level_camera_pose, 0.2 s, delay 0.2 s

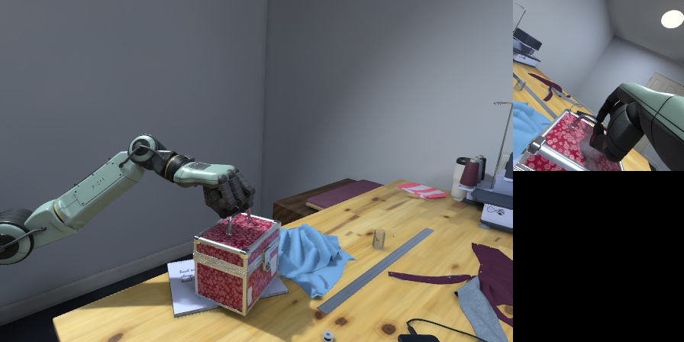R -26 291 641, 53 83 -16, 74 -55 -38, 0, tips 23 44 128, 25 66 131, 8 54 76, -14 52 67. Camera 484, 1 28 96, 100 -3 0
R494573410553583484574445462000t500500500i500500500m500500500r500500500

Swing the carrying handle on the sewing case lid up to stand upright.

R493572410553583484574445462000t500499501i500501500m500499500r500499501
